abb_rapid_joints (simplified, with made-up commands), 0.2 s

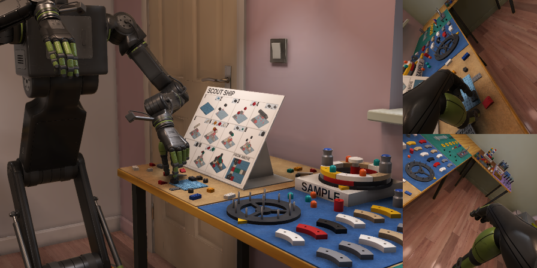R joints 75 43 -57 117 -125 99 -120, 492 -165 347, 0 0 -100, 100 0 0, 96, tips 15 -12 123, 21 106 124, 4 106 125, -13 107 122, -28 104 102. L joints 27 29 -49 97 12 -67 47, 503 144 32, 1 1 -100, -100 4 -1, 16, tips 15 -25 124, 15 -68 125, 6 -44 74, -10 -40 66, -21 -39 60. Torso joints 469. Base. Camera 1793 -647 416, -81 57 -17, 57 82 -1
T_ROB_R: MoveAbsJ [74.6,43.1,-56.8,116.8,-125.3,98.8,-120.2], v10, fine, tool0;
T_ROB_R: g_MoveTo 96.0;
T_ROB_R: Set_thumb [14.9,-12.0,123.1];
T_ROB_R: Set_index [21.1,105.6,124.2];
T_ROB_R: Set_middle [3.9,106.3,125.3];
T_ROB_R: Set_ring [-12.5,106.7,121.6];
T_ROB_R: Set_little [-28.2,104.3,102.2];
T_ROB_L: MoveAbsJ [26.7,29.3,-48.7,96.7,11.7,-66.7,47.4], v10, fine, tool0;
T_ROB_L: g_MoveTo 15.7;
T_ROB_L: Set_thumb [15.2,-25.2,124.4];
T_ROB_L: Set_index [15.3,-68.3,125.1];
T_ROB_L: Set_middle [6.3,-43.5,74.1];
T_ROB_L: Set_ring [-9.7,-40.3,65.6];
T_ROB_L: Set_little [-21.4,-39.2,59.8];
Set_torso [468.9];
Set_base [0.0,0.0,0.0];

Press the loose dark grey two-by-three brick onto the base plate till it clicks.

T_ROB_R: MoveAbsJ [74.6,43.0,-56.9,116.7,-125.3,98.8,-120.2], v10, fine, tool0;
T_ROB_L: MoveAbsJ [25.8,29.0,-49.0,95.7,10.7,-65.2,47.8], v50, fine, tool0;
T_ROB_L: g_MoveTo 15.6;
T_ROB_L: Set_thumb [15.1,-25.4,124.4];
T_ROB_L: Set_index [15.0,-68.6,125.0];
T_ROB_L: Set_middle [6.2,-44.0,74.1];
T_ROB_L: Set_ring [-9.7,-40.1,65.6];
T_ROB_L: Set_little [-21.2,-39.2,59.8];
